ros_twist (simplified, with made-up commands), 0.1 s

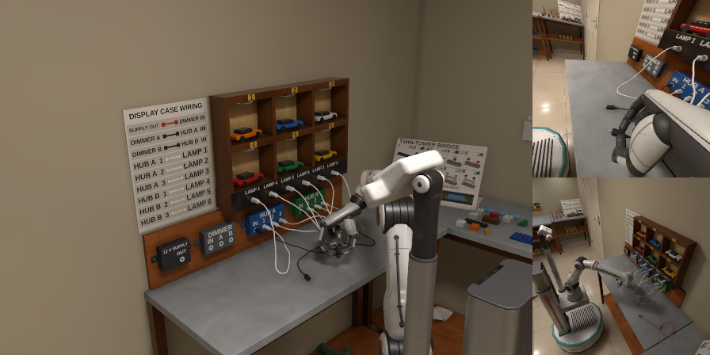R 491 -240 56, -25 24 -94, 69 73 0, 0, tips 24 52 154, 26 80 157, 9 64 89, -14 61 79, -31 59 73. Base. Camera -479 896 835, 73 -61 -31, -66 -75 -4

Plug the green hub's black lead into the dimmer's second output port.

twist: {linear: {x: 0.007, y: 0.012, z: 0.205}, angular: {x: -0.08, y: 0.12, z: -1.06}}
gripper: {position: 0.000}
thumb: {thumb_x: 0.000, thumb_y: 0.000, thumb_z: 0.000}
index: {index_x: 0.000, index_y: 0.000, index_z: 0.000}
middle: {middle_x: 0.000, middle_y: 0.000, middle_z: 0.000}
ring: {ring_x: 0.000, ring_y: 0.000, ring_z: 0.000}
little: {little_x: 0.000, little_y: 0.000, little_z: 0.000}
cmd_vel: {linear: {x: 0.000, y: 0.000}, angular: {z: 0.00}}
